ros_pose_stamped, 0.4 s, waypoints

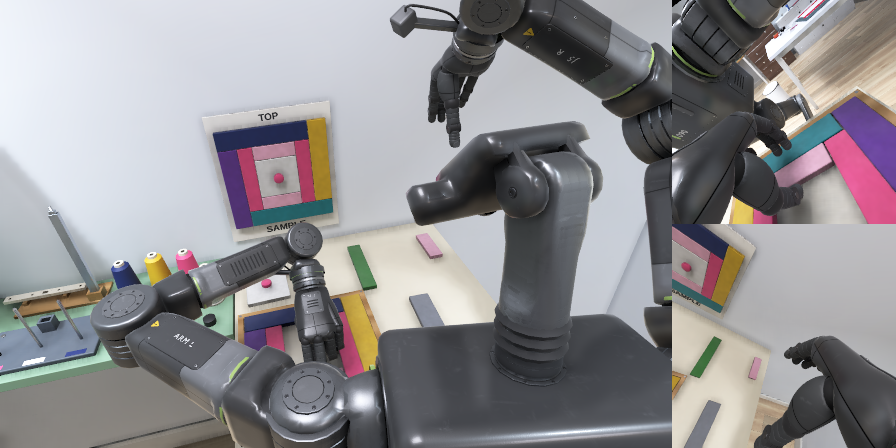R 438 -5 412, 0 -1 -100, 100 0 0, 96, tips 15 -12 123, 21 106 124, 4 106 125, -13 107 122, -28 104 102. L 271 240 47, -25 -5 -97, 95 18 -25, 44, tips 15 -17 124, 24 -76 125, 6 -76 125, -10 -42 63, -21 -39 57. Base. Camera -176 178 640, 84 1 -55, -3 -100 -7
right_pose: {position: {x: 0.4378, y: -0.0046, z: 0.4124}, orientation: {x: 0.707, y: 0.707, z: -0.003, w: 0.001}}
right_gripper: {position: 0.0960}
right_thumb: {thumb_x: 0.0149, thumb_y: -0.0120, thumb_z: 0.1231}
right_index: {index_x: 0.0211, index_y: 0.1056, index_z: 0.1242}
right_middle: {middle_x: 0.0039, middle_y: 0.1063, middle_z: 0.1253}
right_ring: {ring_x: -0.0126, ring_y: 0.1067, ring_z: 0.1216}
right_little: {little_x: -0.0282, little_y: 0.1044, little_z: 0.1022}
left_pose: {position: {x: 0.2715, y: 0.2401, z: 0.0468}, orientation: {x: -0.634, y: -0.763, z: 0.098, w: 0.082}}
left_gripper: {position: 0.0442}
left_thumb: {thumb_x: 0.0150, thumb_y: -0.0169, thumb_z: 0.1242}
left_index: {index_x: 0.0237, index_y: -0.0759, index_z: 0.1252}
left_middle: {middle_x: 0.0060, middle_y: -0.0762, middle_z: 0.1253}
left_ring: {ring_x: -0.0102, ring_y: -0.0415, ring_z: 0.0627}
left_little: {little_x: -0.0214, little_y: -0.0393, little_z: 0.0575}
base: {forward: 0.0000, left: 0.0000, turn_left: 0.000}

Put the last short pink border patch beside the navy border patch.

right_pose: {position: {x: 0.4372, y: -0.0048, z: 0.4126}, orientation: {x: 0.707, y: 0.707, z: -0.003, w: 0.001}}
left_pose: {position: {x: 0.3732, y: 0.1628, z: 0.0558}, orientation: {x: -0.459, y: -0.884, z: 0.081, w: 0.041}}
left_gripper: {position: 0.0438}
left_thumb: {thumb_x: 0.0150, thumb_y: -0.0178, thumb_z: 0.1242}
left_index: {index_x: 0.0237, index_y: -0.0760, index_z: 0.1252}
left_middle: {middle_x: 0.0060, middle_y: -0.0763, middle_z: 0.1253}
left_ring: {ring_x: -0.0101, ring_y: -0.0397, ring_z: 0.0661}
left_little: {little_x: -0.0214, little_y: -0.0393, little_z: 0.0595}
base: {forward: 0.0001, left: 0.0000, turn_left: 0.000}
